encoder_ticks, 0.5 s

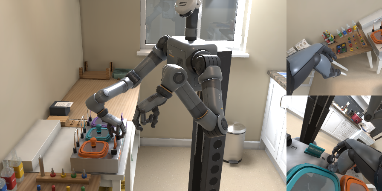R joints 41 17 -44 78 80 -99 -91, 464 1 970, -5 2 -100, -81 58 5, 37, tips 16 20 123, 26 79 125, 6 70 123, -13 42 60. L joints 6 37 29 130 46 -107 7, 455 437 1239, 0 -1 -100, -100 -1 0, 36, tips 17 -20 124, 26 -73 124, 6 -73 124, -13 -40 67. Torso joints 843. Base. Camera 819 1409 1767, -31 -88 -36, -94 34 1
2510,2241,1549,2938,2962,922,1011,37,16,20,123,26,79,125,6,70,123,-13,42,60,2115,2467,2382,3526,2573,836,2124,36,17,-20,124,26,-73,124,6,-73,124,-13,-40,67,843,0,0,2048

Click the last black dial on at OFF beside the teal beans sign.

2532,2277,1561,3011,3012,896,1073,40,17,19,124,26,75,125,6,75,124,-13,41,66,2115,2467,2382,3527,2573,836,2124,37,16,-21,124,26,-73,124,6,-74,124,-13,-40,67,843,0,0,2048
